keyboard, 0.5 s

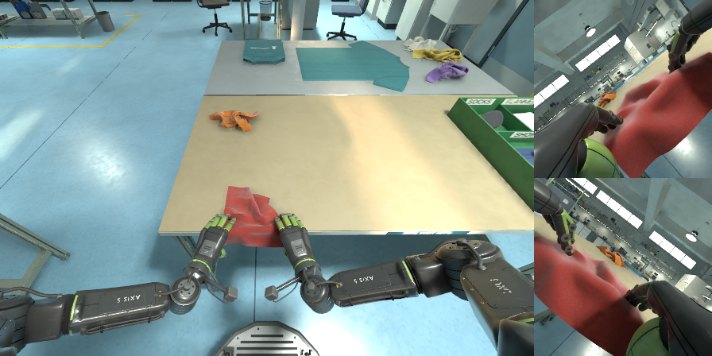R 50 657 314, -15 81 56, -21 -58 79, 96, tips 15 -10 123, 22 102 125, 4 103 126, -13 105 122, -28 103 103. L -123 658 312, 14 82 56, -22 58 -79, 96, tips 15 10 124, 21 -103 125, 4 -104 125, -13 -105 122, -28 -103 103. Base. Head 0 50. Camera 1440, 0 77 64, 100 0 0

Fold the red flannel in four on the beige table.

R> d1 w14 x14 index 0 -5 2 L> w15 index 1 -2 -1 middle -1 -2 0
